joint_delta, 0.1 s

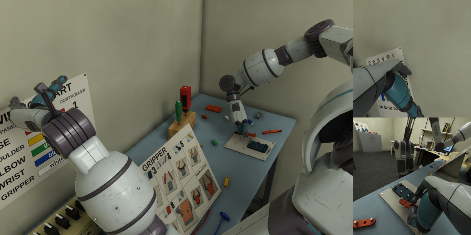R joints 82 65 -112 76 127 -81 -109, 447 -519 30, -31 -9 -95, -37 93 3, 1, tips 24 41 133, 27 70 136, 9 56 78. L joints 36 10 10 114 33 -67 98, 781 247 496, 64 -77 9, -72 -55 43, 119, tips 21 14 152, 30 -130 154, 6 -130 154. Torso joints 562. Base. Camera 83 677 868, 45 -72 -52, -85 -53 0

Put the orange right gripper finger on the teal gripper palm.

R494493498494494504505499t501506498i501494497m500499501 Lt500500500 B500500500
